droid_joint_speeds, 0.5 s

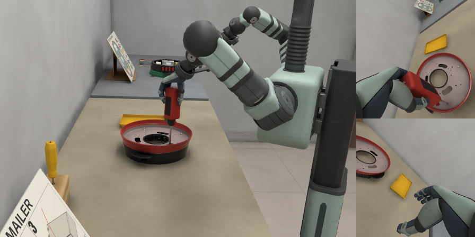R joints 151 67 69 118 80 -15 -50, 430 -287 278, 1 0 -100, 97 26 1, 70, tips 12 -2 104, 17 81 106, 3 81 105, -11 81 102. L joints 142 37 72 131 67 -4 -10, 422 103 227, 1 0 -100, -96 26 -1, 37, tips 12 -13 104, 18 -61 105, 3 -63 105, -11 -56 102. Torso joints 678. Base. Camera -103 1272 611, 37 -87 -33, -91 -41 5

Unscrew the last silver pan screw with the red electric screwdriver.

[0.00, 0.00, 0.00, 0.00, 0.00, 0.00, 0.00, 0.13, 0.000, 0.000, 0.000, 0.000, 0.000, 0.000, 0.000, 0.000, 0.000, 0.000, 0.000, 0.000, 0.00, 0.00, 0.00, 0.00, 0.00, 0.00, 0.00, 0.73, 0.002, 0.000, 0.000, 0.000, 0.000, 0.000, 0.000, 0.000, 0.000, 0.000, 0.000, 0.000, 0.000, 0.000, 0.000, 0.000]
